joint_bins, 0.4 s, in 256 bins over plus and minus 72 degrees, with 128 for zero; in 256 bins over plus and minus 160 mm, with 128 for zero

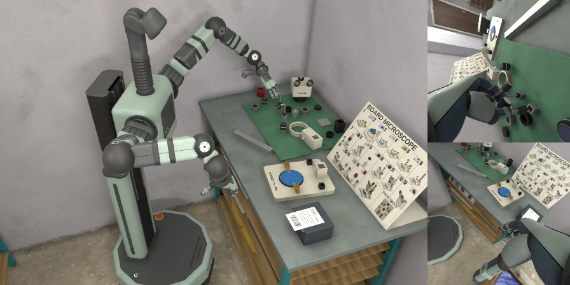R joints 162 56 27 106 63 -49 -75, 379 -305 254, -48 5 -88, 71 60 -36, 81, tips 13 -10 103, 18 89 104, 3 90 105, -11 90 102. L joints 138 40 -38 86 -50 -21 -96, 493 486 124, 39 22 -89, -49 87 0, 16, tips 13 -25 104, 19 -54 105, 6 -54 105, -8 -36 47. Torso joints 705. Base. Camera 589 -1182 1209, -18 75 -64, 98 21 -4

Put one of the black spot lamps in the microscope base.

128 128 128 128 128 128 128 255 128 128 128 128 128 128 128 128 128 128 128 128 126 112 139 122 136 128 139 5 128 128 128 128 128 128 128 128 128 128 128 128 128 128 128 128
